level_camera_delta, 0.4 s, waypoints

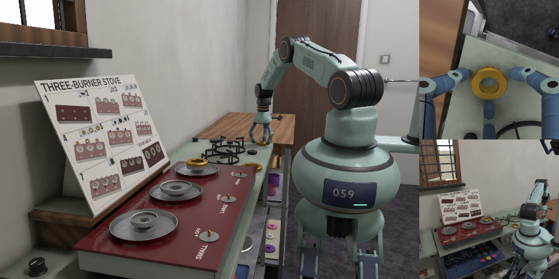R 265 382 1628, 0 100 0, -42 0 -91, 65, tips 0 -40 147, 35 20 147, -35 20 146. Base. Camera 408, 0 23 97, 100 0 0

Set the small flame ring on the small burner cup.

R500509500500500500472t500509500i491495500m508495500 B500500500
